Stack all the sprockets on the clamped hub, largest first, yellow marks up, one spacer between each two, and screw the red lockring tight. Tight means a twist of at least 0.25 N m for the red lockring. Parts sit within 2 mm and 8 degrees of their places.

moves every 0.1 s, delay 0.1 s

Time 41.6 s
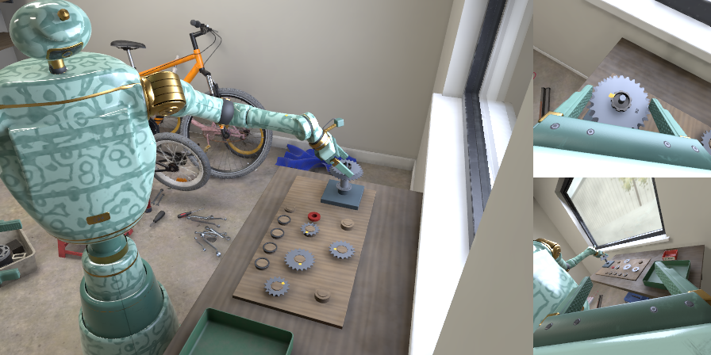C534 R383639402594507534532520407110e281661429 L574691554573568500499501400099e466654583

L500504500
hold
hold
hold
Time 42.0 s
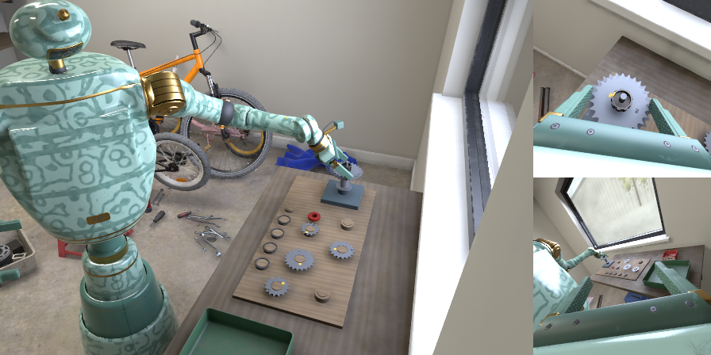C534 R383639402594507534532520407110e281661429 L574692554573568500499501400099e466654582

L500500500500500500510
hold
hold
hold
L497497500
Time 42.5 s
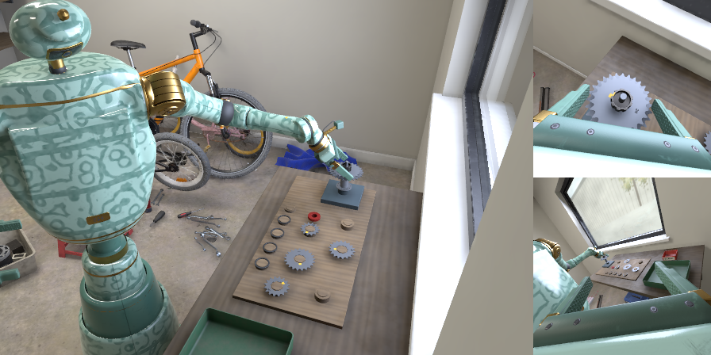C534 R383639402594507534532520407110e281660429 L574692554573568500499501400109e467654582

L492492500
L481488497500499500460e486503505
L468485491500498500460e477506506
L457492481500495501460e474512502
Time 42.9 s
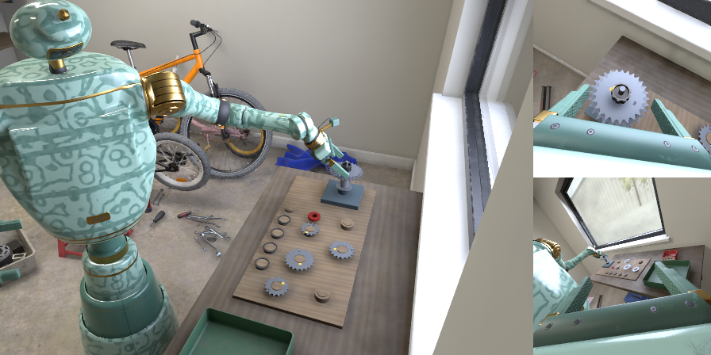C534 R383639402594507534532520407110e281660429 L568689553573568500500501400093e463654584

L453507471500492502480e477521493
L452518464500489502500e479530483
L451521461500488502500e480534476
L451521461500489502500e479535470
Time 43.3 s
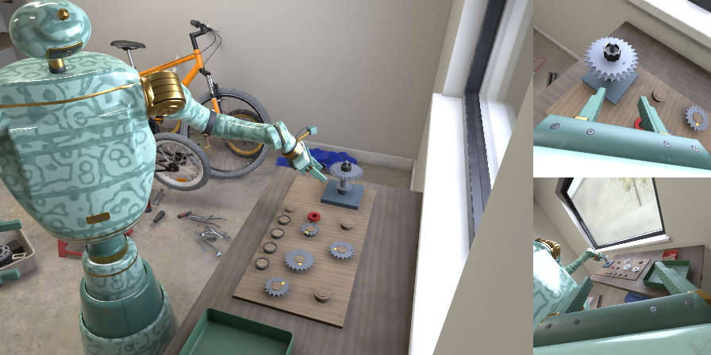C534 R383639402594507534532520407110e281660429 L548692541571570509512500401058e453663582

L450522461500489502500e477536465
L452524462499489503500e475533462
L456527465499489502500
L467527474500491502500
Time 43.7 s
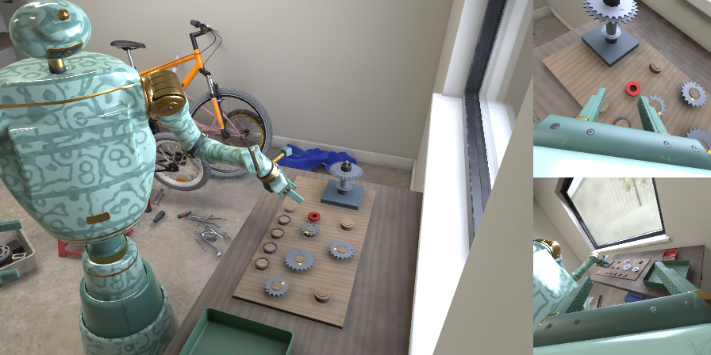C534 R383639402594507534532520407110e281660429 L527701526567572519528500404058e443677568

L480524485500495501500
L492517494500498501500
L497510499
L499505500
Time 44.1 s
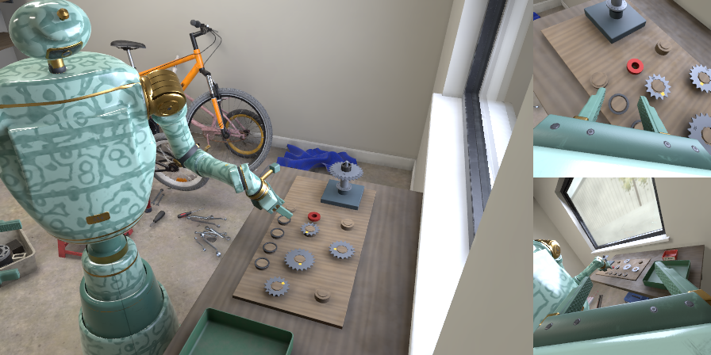C534 R383639402594507534532520407110e281660429 L520710521564573524535500406058e436682561

hold
hold
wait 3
L501503500
L501507501
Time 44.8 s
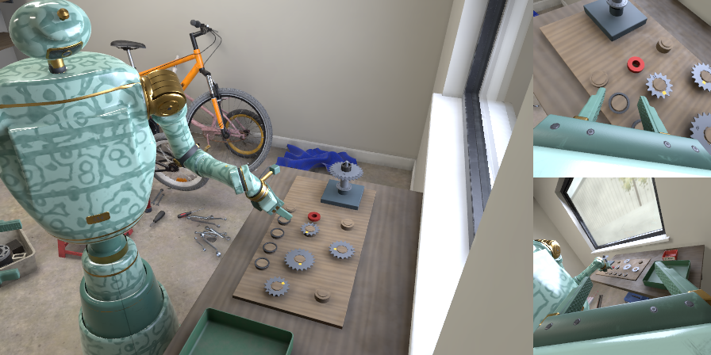C534 R383639402594507534532520407110e281660429 L520711521564573524535500406058e436682561

L501513501
L501517501
L501514501
L500510501
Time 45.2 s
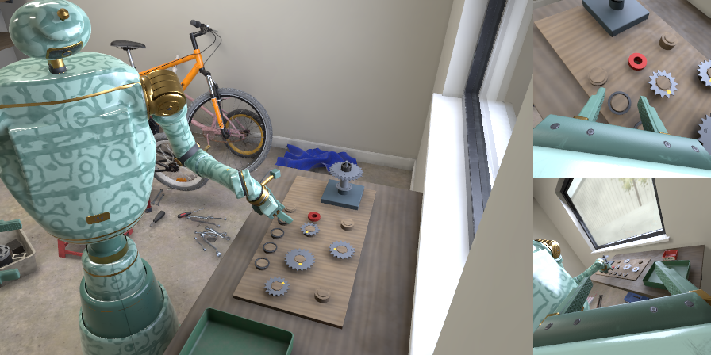C534 R383639402594507534532520407110e281660429 L520716521564573524535500406058e437681562

hold
L500501500500500499473
hold
hold
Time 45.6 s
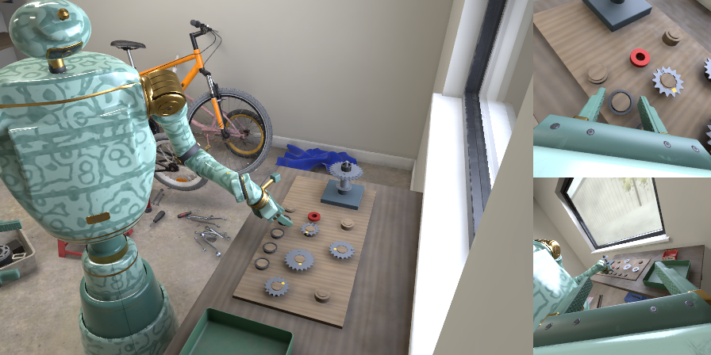C534 R383639402594507534532520407110e281660429 L521719521564573524535500406056e437681563

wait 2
L500499500
L500498500
L500492500
L500485500
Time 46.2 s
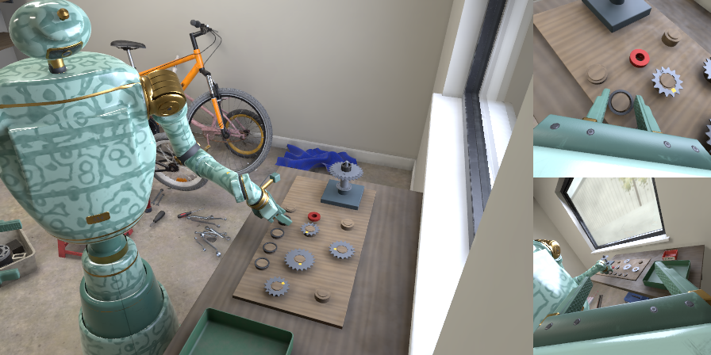C534 R383639402594507534532520407110e281660429 L521718521564573524535500406043e437681563

L501473500500498500500
L506464503500496500500
L522463514500495501500
L539467526500494501500
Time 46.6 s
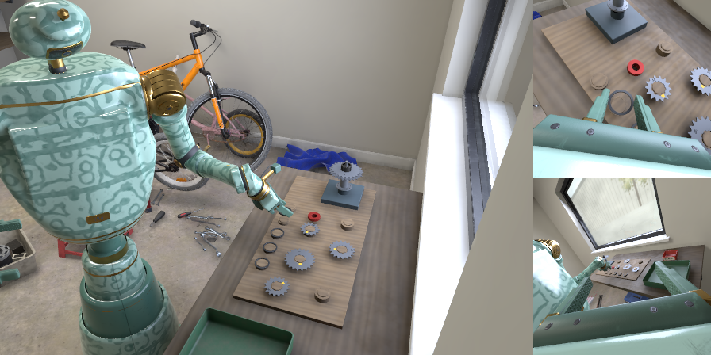C534 R383639402594507534532520407110e281660429 L521708521564573525537500407043e437683559

L549470532500493500500
L550470533500493499500
L549469533500494499500
L548469533500494500500
